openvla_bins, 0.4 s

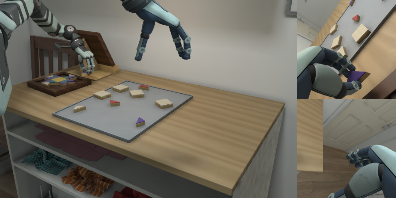R 27 -94 652, -1 92 38, 96 -11 27, 81, tips 13 -10 103, 18 89 104, 3 90 105, -11 90 102. L -284 -129 1418, 9 95 31, -80 -12 59, 17, tips 13 -24 105, 21 -53 105, 5 -53 106, -8 -35 50. Base. Camera 499, 0 -92 -38

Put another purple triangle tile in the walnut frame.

128 128 128 128 128 128 255 128 128 128 128 128 128 128 128 128 128 128 128 68 118 163 122 133 122 6 128 128 128 128 128 128 128 128 128 128 128 128 128 128 128
